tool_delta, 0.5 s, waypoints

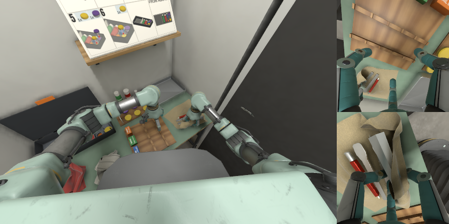R 161 712 411, 0 100 0, -43 0 -90, 20, tips 0 -20 142, 15 10 142, -16 2 139. L -80 628 367, 0 100 0, -99 0 11, 104, tips 0 60 147, 52 -30 147, -52 -30 147. Base. Head -5 55. Camera 1532, 0 82 57, 100 0 0

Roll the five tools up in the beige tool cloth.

R500500500500500499537t500485505i517509505m485517509 L500500500500500500501t500500500i500500500m500500500 B500500500
